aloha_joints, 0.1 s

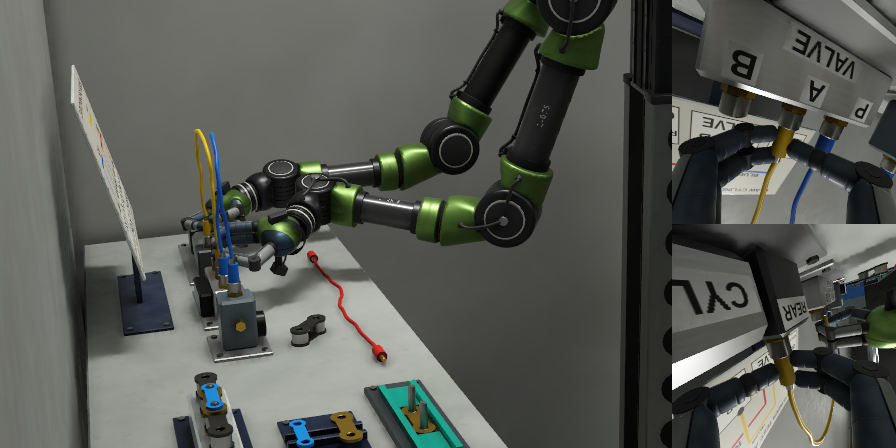R joints -13 25 64 69 -24 -156, 725 97 94, 25 97 -7, -95 25 17, 10, tips 0 -13 127, 12 13 130, -12 16 130. L joints -15 12 87 -75 -87 -4, 679 271 95, 86 49 -13, -51 83 -24, 7, tips 0 11 127, 12 -14 132, -12 -13 131. Torso joints 605. Base. Camera 368 2019 648, 6 -96 -28, -100 -5 -6
[-0.263, 0.204, 1.513, -1.310, -1.520, -0.061, 0.06, 0.000, 0.011, 0.127, 0.012, -0.014, 0.132, -0.012, -0.013, 0.131, -0.225, 0.443, 1.109, 1.210, -0.424, -2.724, 0.08, 0.000, -0.013, 0.127, 0.012, 0.013, 0.130, -0.012, 0.016, 0.130, 0.605, 0.000, 0.000, 0.000]

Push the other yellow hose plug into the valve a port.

[-0.273, 0.190, 1.542, -1.297, -1.541, -0.107, 0.17, 0.000, 0.021, 0.129, 0.012, -0.019, 0.131, -0.012, -0.020, 0.130, -0.209, 0.432, 1.131, 1.172, -0.445, -2.698, 0.10, 0.000, -0.015, 0.127, 0.012, 0.015, 0.130, -0.012, 0.017, 0.130, 0.605, 0.000, 0.000, 0.000]
